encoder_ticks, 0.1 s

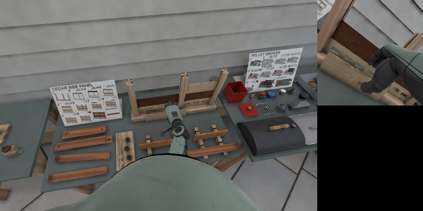R joints 7 1 82 53 -31 -60, 659 51 818, 46 17 -87, 82 30 49, 65, tips 19 13 149, 27 96 150, 5 98 150, -16 98 145. Torso joints 725. Base. Head 10 55. Camera 101 13 1695, 57 11 -82, 18 -98 0
2122,2064,2982,2656,1697,1360,65,19,13,149,27,96,150,5,98,150,-16,98,145,725,0,0,2048,2167,2669

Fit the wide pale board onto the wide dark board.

2122,2064,2983,2656,1697,1360,47,19,23,149,27,85,150,5,87,150,-16,87,145,725,0,0,2048,2168,2669
